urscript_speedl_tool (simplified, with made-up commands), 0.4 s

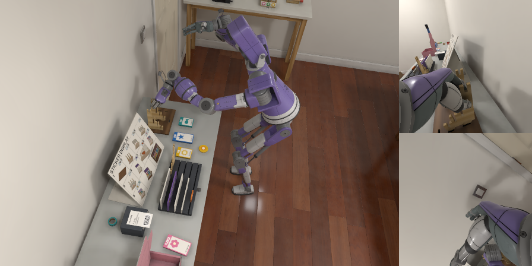R 15 1144 1765, -57 -6 -82, -79 29 53, 96, tips 15 -12 123, 21 106 124, 4 106 125, -13 107 122. L -211 1539 1546, -48 88 2, 17 8 98, 1, tips 15 -38 125, 24 -54 125, 6 -54 126, -10 -43 56. Base. Camera 1675, 4 76 65, 100 -5 0

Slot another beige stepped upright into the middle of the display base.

right: speedl(in_tool([0.000, 0.000, 0.000, 0.00, 0.00, 0.00]), a=5)
right: rq_move(0)
right: set_thumb([0.000, 0.000, 0.000])
right: set_index([0.000, 0.000, 0.000])
right: set_middle([0.000, 0.000, 0.000])
right: set_ring([0.000, 0.000, 0.000])
left: speedl(in_tool([0.005, 0.000, 0.003, 0.00, -0.09, -0.06]), a=5)
left: rq_move(255)
left: set_thumb([0.000, 0.000, 0.000])
left: set_index([0.000, 0.000, 0.000])
left: set_middle([0.000, 0.000, 0.000])
left: set_ring([0.000, 0.000, 0.000])
set_base([0.000, 0.000, 0.000])
